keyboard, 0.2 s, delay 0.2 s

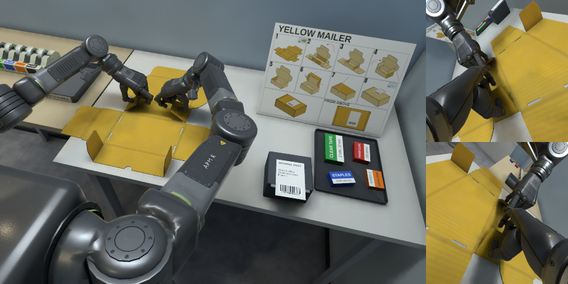R -117 685 705, -7 100 2, -97 -8 22, 20, tips 16 22 105, 17 72 106, 6 44 71, -10 40 63, -21 39 57. L -234 685 730, 8 100 -2, -97 8 22, 20, tips 16 -23 105, 17 -71 107, 6 -43 71, -10 -40 63, -21 -39 57. Base. Camera 712, 2 77 64, 100 -3 0

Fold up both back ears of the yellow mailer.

R> r3 x7 thumb 0 4 0 index 1 -3 0 middle 0 0 -1 ring 0 1 -1 little 0 0 -1 L> r2 x5 thumb 1 0 0 index 1 0 0 middle 0 -1 0 ring 0 0 1 little 0 1 2
